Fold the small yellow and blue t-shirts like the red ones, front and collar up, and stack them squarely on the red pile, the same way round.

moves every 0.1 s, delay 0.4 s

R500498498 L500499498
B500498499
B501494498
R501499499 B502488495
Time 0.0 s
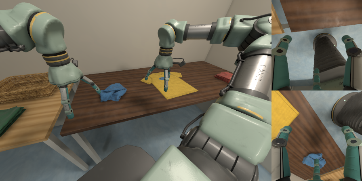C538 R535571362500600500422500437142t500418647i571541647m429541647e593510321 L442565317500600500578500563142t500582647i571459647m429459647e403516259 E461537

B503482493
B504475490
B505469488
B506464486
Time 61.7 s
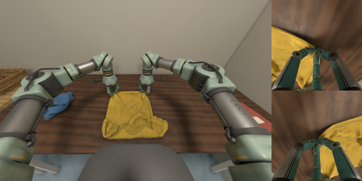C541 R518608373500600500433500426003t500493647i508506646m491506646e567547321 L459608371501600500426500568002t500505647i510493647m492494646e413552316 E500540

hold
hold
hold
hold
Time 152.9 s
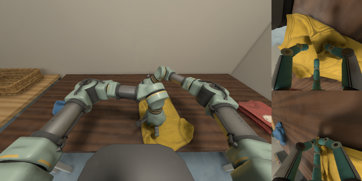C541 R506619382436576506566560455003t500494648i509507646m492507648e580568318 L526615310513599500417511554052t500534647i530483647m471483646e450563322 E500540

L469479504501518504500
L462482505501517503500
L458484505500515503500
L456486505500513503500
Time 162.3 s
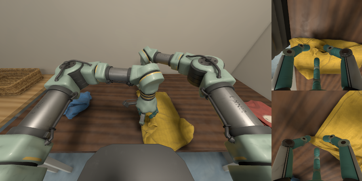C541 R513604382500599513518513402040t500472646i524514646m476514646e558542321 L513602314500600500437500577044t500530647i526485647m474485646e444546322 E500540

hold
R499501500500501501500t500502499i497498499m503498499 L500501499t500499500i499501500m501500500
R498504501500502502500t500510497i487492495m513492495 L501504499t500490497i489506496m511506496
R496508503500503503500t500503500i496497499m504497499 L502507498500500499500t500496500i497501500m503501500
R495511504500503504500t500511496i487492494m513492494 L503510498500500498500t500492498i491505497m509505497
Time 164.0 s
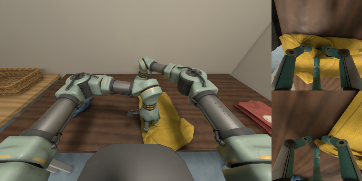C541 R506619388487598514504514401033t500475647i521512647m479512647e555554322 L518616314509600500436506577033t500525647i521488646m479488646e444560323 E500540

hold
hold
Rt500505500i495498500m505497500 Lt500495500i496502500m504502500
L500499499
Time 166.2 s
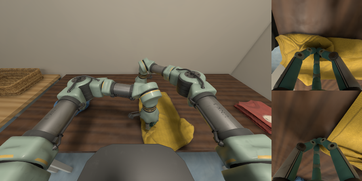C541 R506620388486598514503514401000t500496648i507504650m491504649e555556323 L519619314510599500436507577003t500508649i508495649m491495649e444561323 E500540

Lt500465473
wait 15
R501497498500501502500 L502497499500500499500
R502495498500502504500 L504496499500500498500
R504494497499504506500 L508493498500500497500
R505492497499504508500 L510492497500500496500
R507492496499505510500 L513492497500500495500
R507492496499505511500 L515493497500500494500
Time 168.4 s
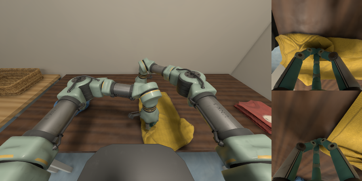C541 R506620388486598514502514401000t500498646i507504649m492503648e555556323 L519619314510599500436507577000t500506648i506495648m492494648e444561323 E500540

R508494496499506512500 L516494497500500494500
R508496496498506512500 L516496496501500494500
R509498495497507512500 L516498496501500494500
R508499495496508512500 L517500495500500494500
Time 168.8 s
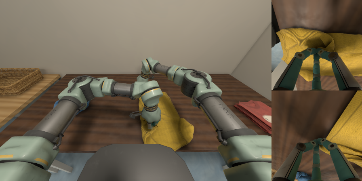C541 R508618388476596514496513401000t500498646i506504649m492503648e564556322 L523616313516599500437510577000t500506648i506495648m492495648e445562323 E500540

R508500495495509511500 L517501495500500494500
R508501495495509510500 L516501495500500494500
R508501495496509510500 L515502495500500494500
R508502495496509509500 L515503495500500494500
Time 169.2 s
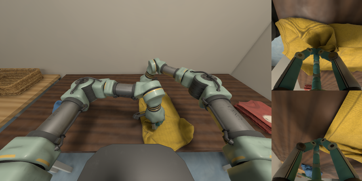C541 R510617387464592513486509401000t500498646i506504649m492503648e573560320 L529615312522597500437514577000t500506648i506495648m492495648e447565322 E500540

R507502495496508508500 L514504495500500495500
R506502496497506507500 L512503495500500496500
R504502496498504505500 L509502496500500497500
R503501497498503504500 L506501497501500497500
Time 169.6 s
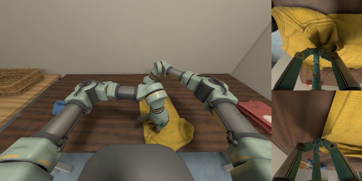C541 R513618386454588513475501403000t500498646i506504649m492503648e580564318 L535616311529596500439519577000t500506648i506495648m492495648e450569322 E500540

hold
R500499498 Li462523460
hold
hold
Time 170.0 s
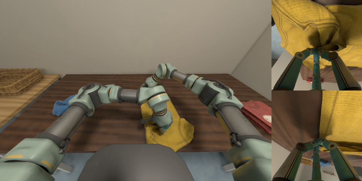C541 R515619385448585513468495405000t500498646i506504649m492503648e583567317 L539618310533594500440522577000t500506648i506495648m492495648e452571321 E500540

L498500499500500501500
R498499498 L496500499500500502500
R497499498500500499500 L494500499500500504500
R496499498 L492500500500500505500
R496499498501500498500 L491501500500500506500
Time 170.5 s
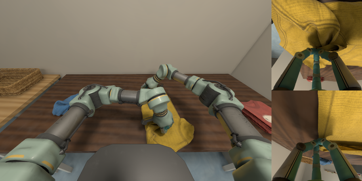C541 R515619384447584513467494406000t500498646i506504649m492503648e584567317 L540618309535594500440522577000t500506648i506495648m492495648e452572321 E500540

R496500498 L490501500500500506500
R495500498 L490501499500500507500
R495500498500501499500 L490501499500500507500
L491501500500500506500
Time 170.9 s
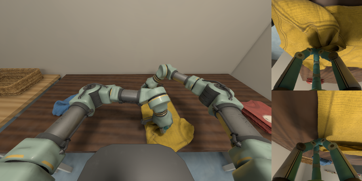C541 R514619384448584513467494406000t500498646i506504649m492503648e583567317 L538618310530595500439519577000t500506648i506495648m492495648e452570322 E500540

R497499498500500498500 L492501500500500505500
R497499498 L493501499500500504500
R497499498500500499500 L495500499500500503500
hold
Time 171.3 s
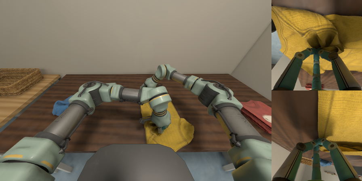C541 R513620384449585514467495406000t500498646i506504649m492503648e583567317 L535619310522597500438514577000t500506648i506495648m492495648e453567322 E500540

hold
hold
hold
hold
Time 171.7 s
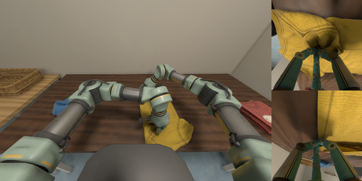C541 R512620384450586513467496406000t500498646i506504649m492503648e582567318 L533620310518598500437512577000t500505648i506495648m492494648e453566322 E500540

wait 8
R500498499i459476457
R500497499t500523482i465479465m537481466 Lt500472479i468520468m533520468
R501496499t500504493i485490485m517492486 L499498499t500493492i487509487m514509487
R501496499t500485500i507503496m495505497 Lt500513498i509497497m493497497
R501496498t500482501i513507498m489509499 L500497499t500518499i514493499m487493499
R500496498i514509500m487511500 L500497499t500519501i516491501m486492501
R500496498i509506501m491506501 L500497499t500510501i510494502m490494502
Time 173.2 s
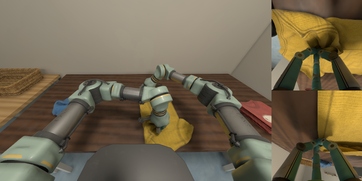C541 R513620384450586513467495406000t500496645i507504648m492502648e582567318 L532620310518598500437512577000t500506647i507495647m492494647e453566322 E500540

R501496499i503502501 L500496499t500502501i503498501m497498501
R503493498500500499500t500499500 L499490499500502500500
R507489498m500499500 L499483499501504500500
R514483496500500498500 L497476500501505500500
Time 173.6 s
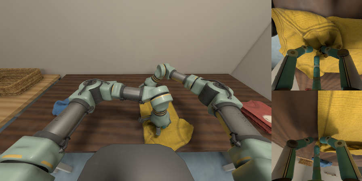C541 R513619384450586514467495406028t500479646i519511646m481511646e583566317 L533619310518598500437511577033t500525646i521488646m479488646e454565322 E500540

R521478495500500497500 L496472500501506500500
R525476493499500495500 L495471501501508501500
R525477492499500493500 L494474501501511502500
R523480489498500491500 L489478502502515503500
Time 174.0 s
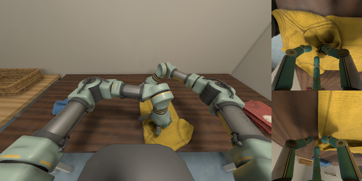C541 R516616384451586513467496406029t500478646i520511647m480511646e584564317 L533615310518598500440511579033t500524647i521488646m479488647e454562322 E500540

R523482486497500489500 L484482503502518503500
R525483480496500488500 L478484505502519503500
R527482476496500488500 L473484506501519504500
R529482472496500489500 L468484508501518504500
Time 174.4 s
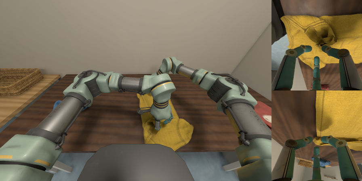C541 R524609382456589513466497406029t500478646i519511647m480511646e588559316 L531607311516599499447509585033t500524647i521488646m479488647e453556322 E500540

R530483470497500489500 L466485508501517504500
R531483470497500490500 L465486508502516503500
R530484469497500490500 L465486508502515503500
R531484469497500491500 L464486508501514503500
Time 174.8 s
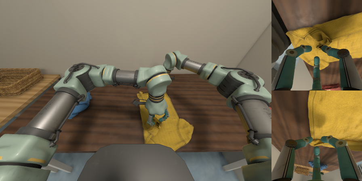C541 R534603374470595509466498406028t500478646i519511647m480511646e595549313 L522601313511599498470505595033t500524647i521488646m479488647e446546322 E500540

R530484468497500491500 L463487509501514503500
R531484468497500491500 L463487509501513503500
R530484469497500492500 L463487509501513503500
R530485469497500492500 L464487508501512503500
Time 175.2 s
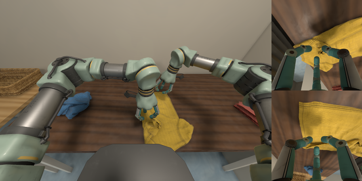C541 R544599365480598506465499406028t500478646i519511647m480511646e601544309 L512597316508600499486503599033t500524647i521488646m479488647e439542321 E500540

R530485469498500492500 L464488508501512503500
R527486471498500493500 L467489507501511503500
R524487475498500494500 L471490506501509502500
R518490481498500495500 L478492505501507502500
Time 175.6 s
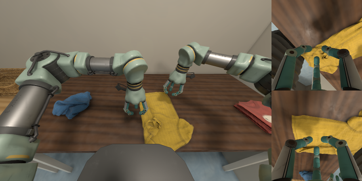C541 R557593353491600503465499406028t500478646i519511647m480511646e611537300 L498592320504600499504501600033t500524647i521488646m479488647e425535318 E500540

R512493486 L484494504501505501500
R506495492
hold
hold
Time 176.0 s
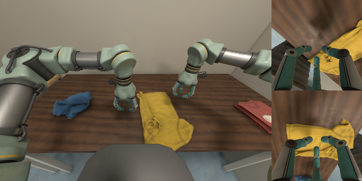C541 R566589345498600501465500406028t500478646i519511647m480511646e616533294 L487589323501600500515500599033t500524647i521488646m479488647e417531315 E500540

hold
hold
R499499499
hold
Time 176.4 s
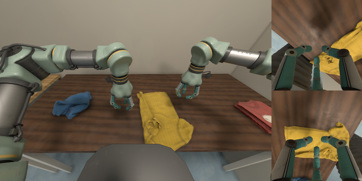C541 R568589343500600500465500406028t500478646i519511647m480511646e618532292 L485589323500600500518500598033t500524647i521488646m479488647e416531314 E500540

R499499500
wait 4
B500494500
B500484500
B500471500
B500460500
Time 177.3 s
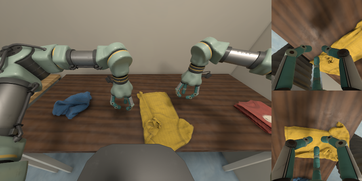C541 R568589343500600500465500406028t500478646i519511647m480511646e617532293 L485589323500600500518500598033t500524647i521488646m479488647e416530314 E500540

B500451501
L503498499 B500445501
B500441500
B500439500
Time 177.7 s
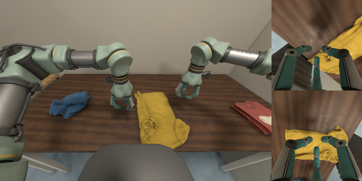C541 R569588343500600500465500406028t500478646i519511647m480511646e619532292 L486589323501600500518500598033t500524647i521488646m479488647e418530314 E500540

B500439501
B499441501
B499445500
R498498498 L498499498500500500500 B500453500
